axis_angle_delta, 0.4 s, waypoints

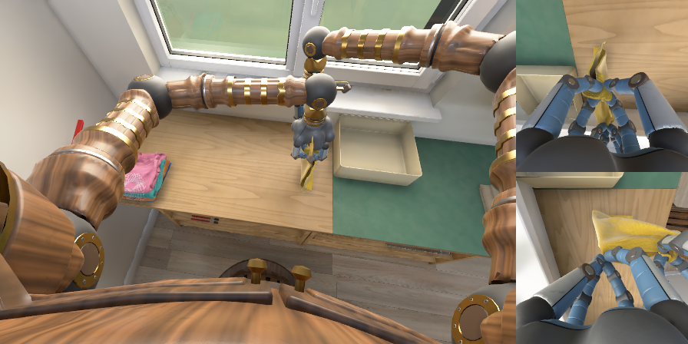R 700 -85 1098, -12 -10 -99, -70 72 1, 0, tips 0 -4 181, 19 1 178, 1 11 177, -10 4 181. L 565 -98 1094, 5 -10 -99, -69 71 -11, 14, tips 0 18 175, 14 1 173, -1 -15 174, -14 2 173. Base. Camera 104 9 1773, 46 7 -88, 15 -99 0

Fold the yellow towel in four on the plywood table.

right position: 0.2 -3.5 4.1; rotation: -0.10 -0.05 -0.99 2.8; thumb: 0.0 3.0 -1.9; index: -3.1 -0.1 -2.1; middle: -0.1 -3.1 -2.3; ring: 3.8 -0.4 -2.9
left position: 0.2 -2.5 4.1; rotation: 0.08 -0.12 -0.99 3.3; gripper: 0.0; thumb: 0.0 -1.7 -1.1; index: -2.4 -0.1 -1.6; middle: 0.1 2.4 -1.7; ring: 2.4 -0.2 -1.6
base: 0.0 0.0 0.0
